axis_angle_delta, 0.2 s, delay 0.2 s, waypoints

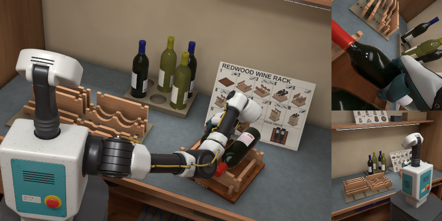R 513 -539 110, 15 -8 -99, 51 86 0, 69, tips 16 9 124, 21 99 126, 5 86 126, -13 88 122, -28 91 109. Base. Camera -865 -305 1262, 79 -1 -61, 7 -99 10

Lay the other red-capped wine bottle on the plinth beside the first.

position: 0.0 0.1 -2.2; rotation: -0.58 -0.82 0.05 0.2; gripper: 5.3; thumb: -0.2 3.9 -0.8; index: -0.1 -1.2 0.3; middle: -0.1 -1.5 -0.4; ring: 0.0 -0.6 0.0; little: 0.1 -0.2 0.0
base: 0.0 0.0 0.0
